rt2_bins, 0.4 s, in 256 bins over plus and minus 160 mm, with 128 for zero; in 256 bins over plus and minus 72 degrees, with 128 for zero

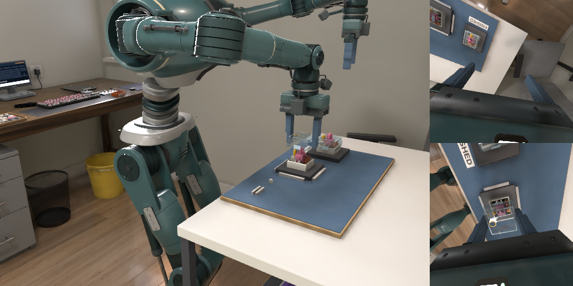R 432 -92 97, 1 0 -100, 98 -20 1, 57. L 499 186 261, 0 0 -100, 0 100 0, 110. Base. Camera 614 -1016 423, -39 85 -34, 91 41 -1

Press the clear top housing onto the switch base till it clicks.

0 127 129 115 129 129 129 144 128 128 128 128 128 128 0 128 128 128
